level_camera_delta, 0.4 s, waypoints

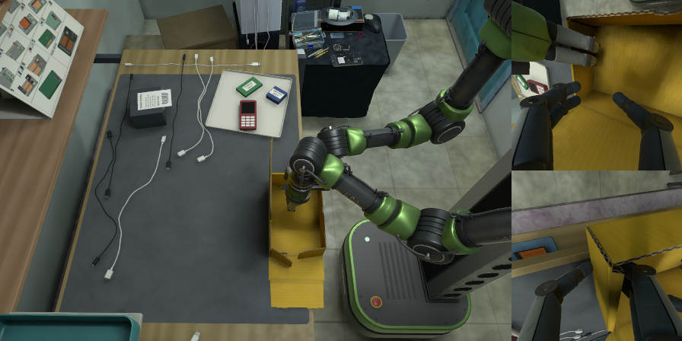R 133 1068 587, -28 93 -25, -1 -26 -97, 8, tips 0 -13 144, 12 12 146, -12 12 147. L 90 990 523, -9 88 46, -7 45 -89, 46, tips 0 32 146, 12 -31 147, -12 -31 147. Base. Camera 1890, -1 86 51, 100 1 0

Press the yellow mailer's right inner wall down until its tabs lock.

R500501500500500500492t500502499i500500500m500495499 L496521527499496497501t500500500i500500500m500500500 B500500500
